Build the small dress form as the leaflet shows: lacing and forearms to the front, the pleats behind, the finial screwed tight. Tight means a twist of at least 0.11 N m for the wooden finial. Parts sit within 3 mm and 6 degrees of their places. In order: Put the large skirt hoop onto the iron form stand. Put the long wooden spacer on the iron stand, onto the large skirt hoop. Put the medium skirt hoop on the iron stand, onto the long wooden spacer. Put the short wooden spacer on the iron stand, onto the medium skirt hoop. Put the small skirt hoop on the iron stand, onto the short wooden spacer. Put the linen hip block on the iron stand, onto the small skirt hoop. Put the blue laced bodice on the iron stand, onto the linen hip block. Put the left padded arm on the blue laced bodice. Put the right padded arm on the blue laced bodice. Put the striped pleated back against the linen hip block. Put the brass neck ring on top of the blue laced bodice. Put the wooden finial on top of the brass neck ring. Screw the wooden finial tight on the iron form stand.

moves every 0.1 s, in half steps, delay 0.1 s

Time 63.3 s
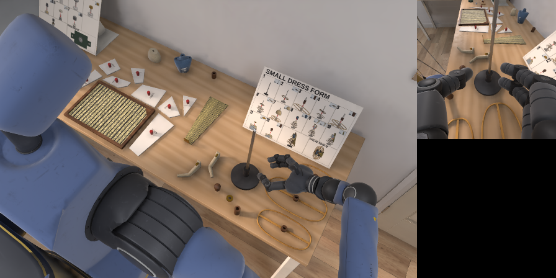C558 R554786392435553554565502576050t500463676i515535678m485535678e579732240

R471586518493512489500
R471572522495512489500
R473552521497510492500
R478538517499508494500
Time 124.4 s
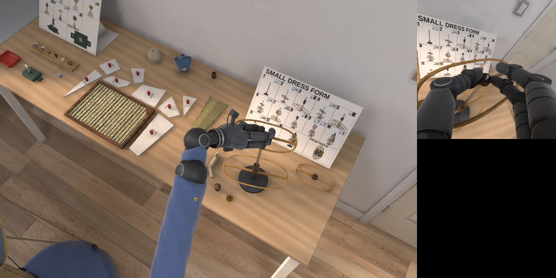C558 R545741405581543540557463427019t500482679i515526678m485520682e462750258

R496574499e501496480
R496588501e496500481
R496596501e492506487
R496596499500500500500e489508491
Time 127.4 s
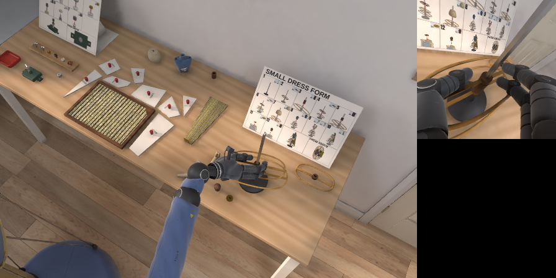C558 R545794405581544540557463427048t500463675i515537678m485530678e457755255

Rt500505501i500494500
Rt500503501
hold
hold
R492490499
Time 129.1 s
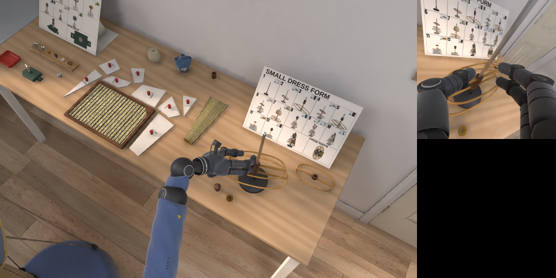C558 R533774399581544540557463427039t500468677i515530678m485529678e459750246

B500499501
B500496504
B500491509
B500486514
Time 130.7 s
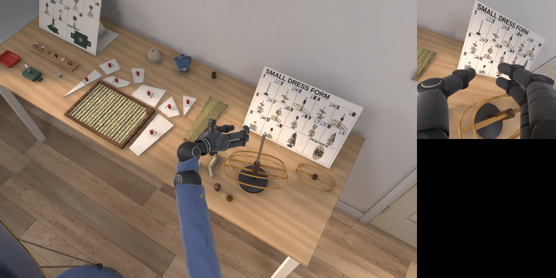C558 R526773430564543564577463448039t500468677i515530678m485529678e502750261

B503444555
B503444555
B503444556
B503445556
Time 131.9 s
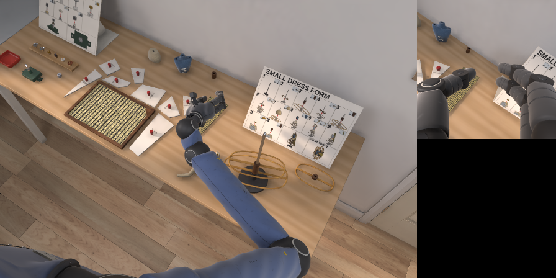C558 R501773468530543585592463487039t500468677i515530678m485529678e554750306

B501469531
B501473527
B501478522
B500482518
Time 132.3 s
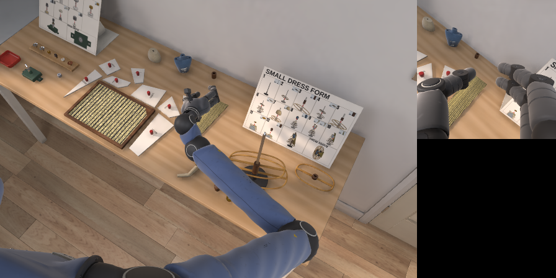C558 R495774473522544587593463495039t500468677i515530678m485529678e561750317

B500487513
B500492508
hold
hold
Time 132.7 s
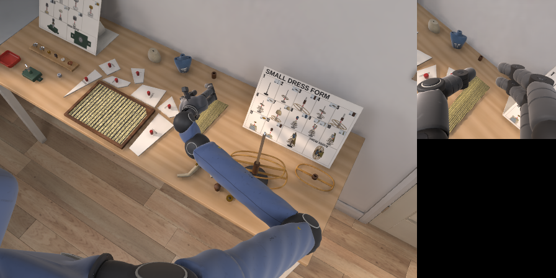C558 R492773475519543588593463498039t500468677i515530678m485529678e564750323

hold
R504508519
R509522541
R514536566498498500500e470516516
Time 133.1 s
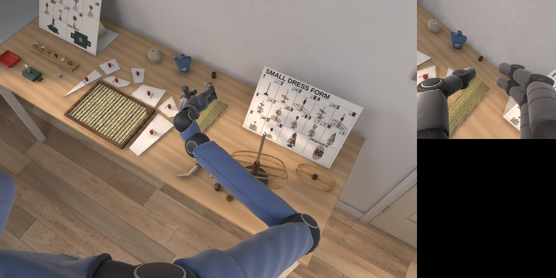C558 R492775478519543588593463498039t500468677i515530678m485529678e564751323

R516544579e464514526
R521546589496496499500e459514533
R517550589496496501500e455512537
R520548591496494501500e454506542
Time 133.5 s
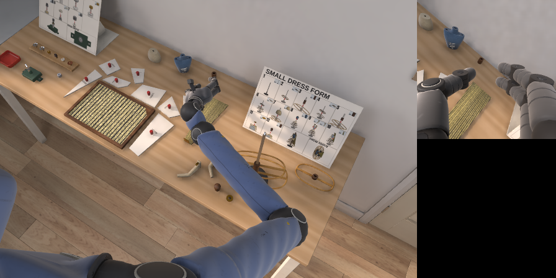C558 R497785495518545587593463500039t500469677i515530678m485529678e557754328

R520548591494494501500e451500548
R520548593494494501500e449496554
R518548593494494503500e446490562
R519550589494492503500e445486564
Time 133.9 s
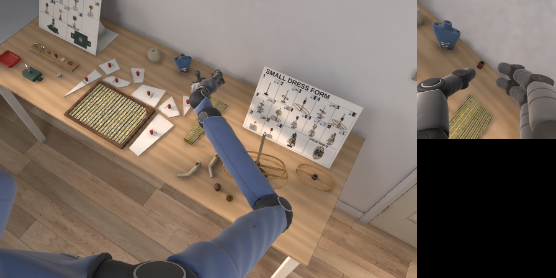C558 R501796515515549586593464505039t500469677i515530678m485529678e547754338

R517550585492492503500e441480569
R514548576490492503500e441474569
R510542564492492501500e445470565
R506536545492492501500
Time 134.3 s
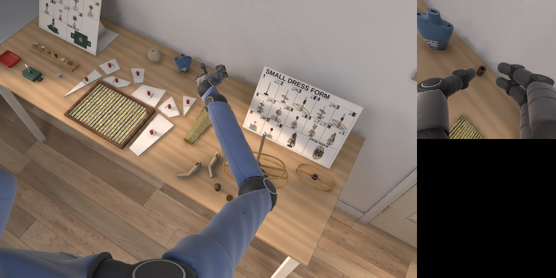C558 R505807532509554584593466512039t500469677i515530678m485529678e536750351

R502526531494494501500
R500512516496496499500
hold
hold
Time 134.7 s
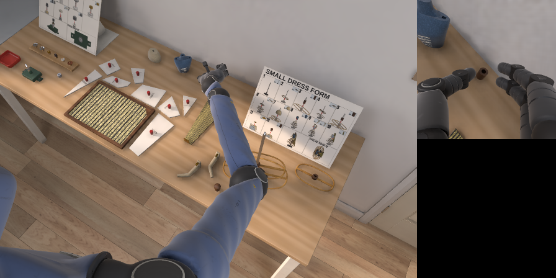C558 R506813538506557582593467516039t500469677i515530678m485529678e529746359

hold
hold
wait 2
R498496500
hold
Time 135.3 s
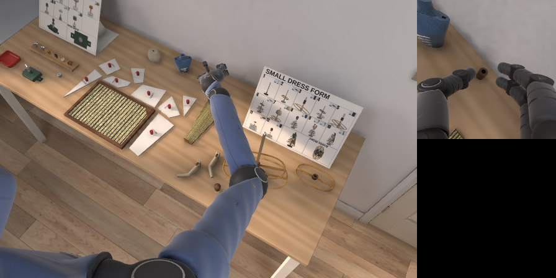C558 R506813538506557582593467517039t500469677i515530678m485529678e529746359

hold
hold
R497508506
R496520514
R493528519500498500500
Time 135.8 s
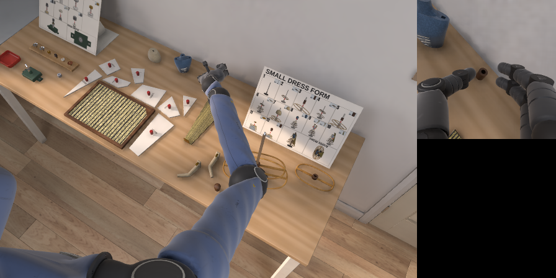C558 R506814539506557582593467517039t500469677i515530678m485529678e526746361

R497530520
R499528520
R500524518
R498518516
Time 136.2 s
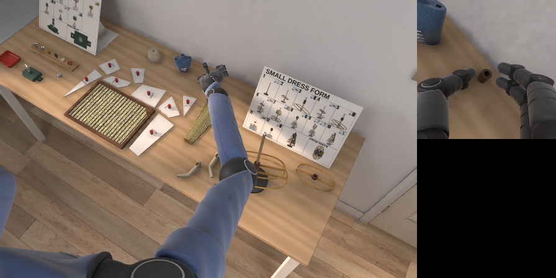C558 R505821544505557582593467518039t500469677i515530678m485529678e520744366

R499516510
R499508508
R499504506
R500500502
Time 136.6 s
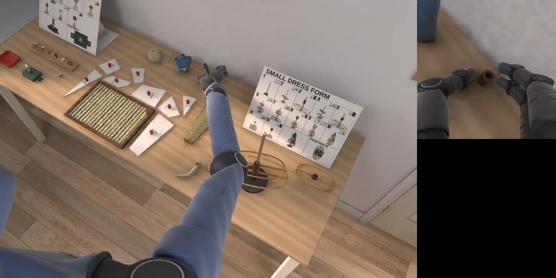C558 R506825547505557582593467518039t500469677i515530678m485529678e514741370

hold
hold
hold
Rt500499500m500489500
Rt500516500
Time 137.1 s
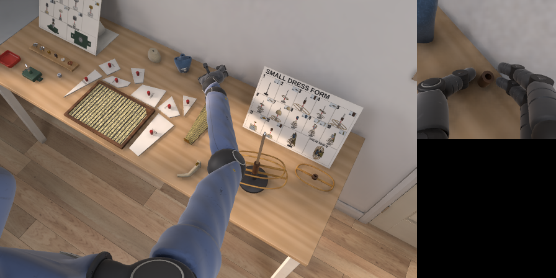C558 R506825547505557582593467517039t500469677i515530678m485529678e512741371

Rt500515500m500488500
Rm500492500
Rt500506500m500493500
Rm500489498
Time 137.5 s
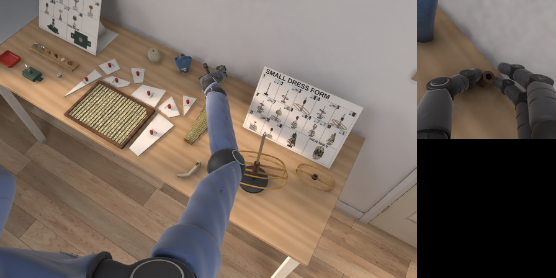C558 R506825547505557582593467517022t500481677i515530678m485520679e512741371

Rm500484495
Rm500482493
Rm500481492
Rm500481492
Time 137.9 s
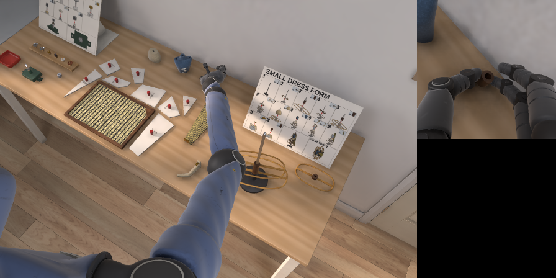C558 R506825547505557582593467517021t500480679i515530678m485517679e512741371

Rm500482492
hold
R498494498
R498478498
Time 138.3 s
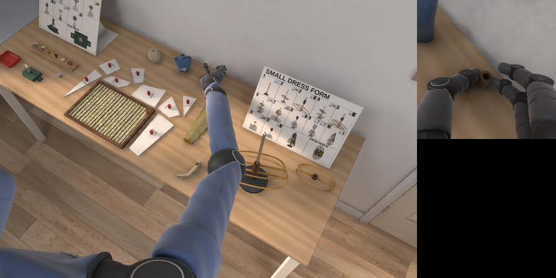C558 R506825547505557582593467517022t500478679i515530678m485514678e512741371

R497456496500502500500
R498426486500508500500e542502485
R498410471498516498500e552506474
R498406449499518496500
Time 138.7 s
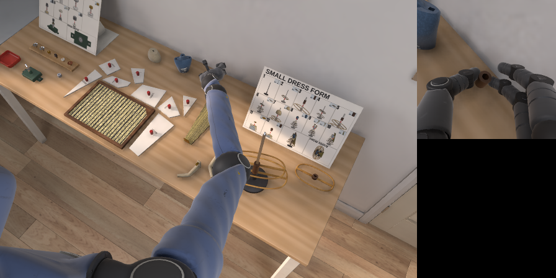C558 R505818546507558582593467515022t500477679i515530678m485513677e518742368

R495414429500518498500
R501422413500516500500e564530440
R504426410500514500500e562524440
R508432408500510500500e560520439
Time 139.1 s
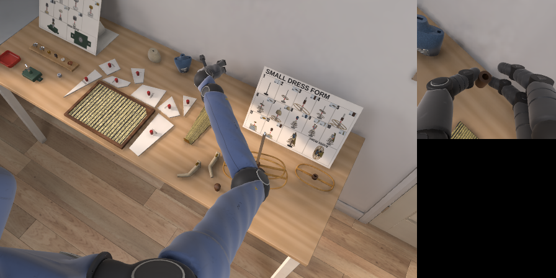C558 R505800533518558580594466504022t500477679i515530678m485513677e532748356

R506436408e558518439
R510436407502504500500e557516437
R512436407e553516434
R512438405500500502500e551516432
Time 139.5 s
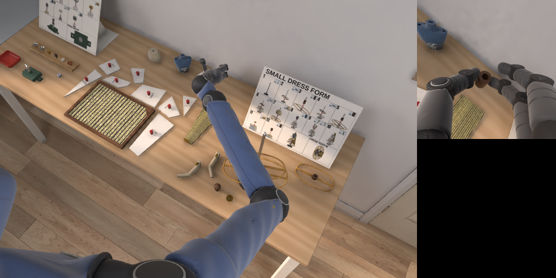C558 R507787514521558579594466499022t500477679i515530678m485513677e546752342

R514438405500498502500e547516432
R519440404502496500500e546516427
R523440404502494500500e540516423
R525442404500492500500e534518422
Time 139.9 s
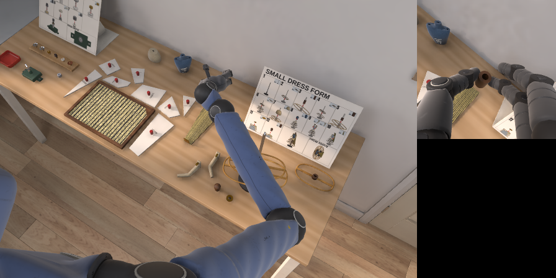C558 R510775493520557580595467500022t500477679i515530678m485513677e557755327

R525442404500490500500e530518423
R528444405500488500500e528516423
R530442405500486500500e530510425
R534442406500484500500e535498430
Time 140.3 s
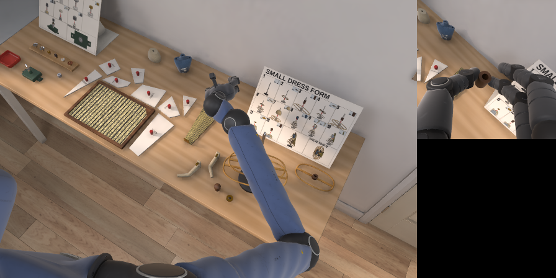C558 R515764474514557581594467506022t500477679i515530678m485513677e564758310

R536444406500482500500e547486432
R540446406500480500500e561466431
R542448409498480500500e574450431
R544446411498480500500e584432424
